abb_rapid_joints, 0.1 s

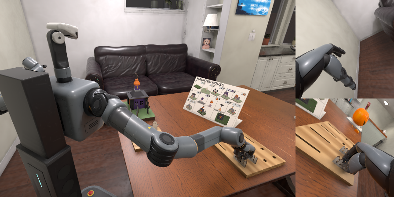R joints -30 72 19 81 60 -38 27, 383 -784 54, 8 -7 -99, 76 -65 10, 0, tips 17 40 123, 24 56 125, 6 54 124, -13 40 63. L joints -37 56 54 117 26 -80 54, 296 740 273, 11 32 -94, -31 -89 -34, 96, tips 17 13 122, 29 -106 123, 6 -107 125, -18 -107 121. Torso joints 587. Base. Camera -396 -650 673, 81 42 -42, 46 -89 1
T_ROB_R: MoveAbsJ [-29.6,72.4,19.4,80.6,59.7,-38.4,26.9], vmax, fine, tool0;
T_ROB_R: g_MoveTo 0.0;
T_ROB_R: Set_thumb [16.7,40.1,122.5];
T_ROB_R: Set_index [24.3,55.5,124.6];
T_ROB_R: Set_middle [5.6,54.4,124.2];
T_ROB_R: Set_ring [-13.2,40.3,63.0];
T_ROB_L: MoveAbsJ [-36.8,55.9,53.7,116.7,25.8,-80.0,53.8], vmax, fine, tool0;
T_ROB_L: g_MoveTo 96.0;
T_ROB_L: Set_thumb [16.9,12.7,122.0];
T_ROB_L: Set_index [29.1,-106.0,123.5];
T_ROB_L: Set_middle [5.6,-106.9,124.6];
T_ROB_L: Set_ring [-18.0,-107.0,121.0];
Set_torso [587.2];
Set_base [0.0,0.0,0.0];

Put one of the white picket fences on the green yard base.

T_ROB_R: Set_thumb [21.7,72.6,105.7];
T_ROB_R: Set_index [22.2,35.2,115.6];
T_ROB_R: Set_middle [5.6,38.8,115.2];
T_ROB_R: Set_ring [-13.2,40.2,60.8];
